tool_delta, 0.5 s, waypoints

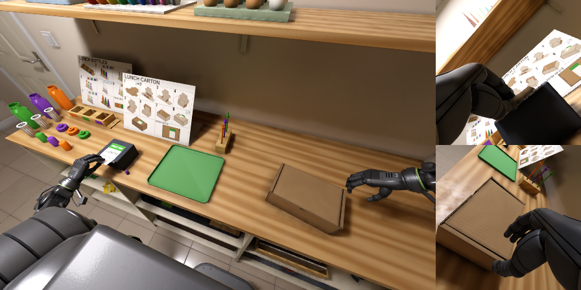R 453 485 225, -3 100 -4, -81 0 59, 40, tips 13 13 104, 18 66 105, 3 66 105, -11 66 102, -23 68 92. L -497 555 408, 29 49 82, -17 87 -46, 0, tips 13 -37 103, 18 -45 105, 4 -46 105, -11 -44 102, -23 -43 92. Base. Head 21 48. Camera 635, 0 74 67, 100 0 0

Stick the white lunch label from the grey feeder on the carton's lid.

R500501500500500500501t500500500i501500500m501501500r500500500l500500500 L500471476499500499500t507465474i498524486m500513492r501507497l500500500 B500500500 E499500
